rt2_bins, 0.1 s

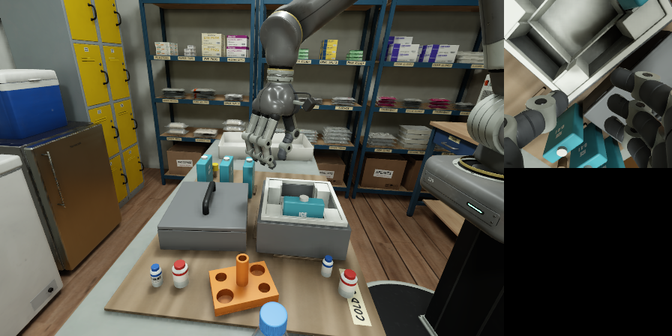R 537 -112 195, 3 3 -100, 80 60 4, 42, tips 0 -33 175, 30 32 178, 0 32 178, -30 31 178. Base. Camera 620 499 418, -4 -92 -39, -100 4 2

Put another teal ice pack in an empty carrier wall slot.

0 137 107 127 128 128 97 185 128 128 128 128 128 128 128 128 128 128 128 128 128 128 128
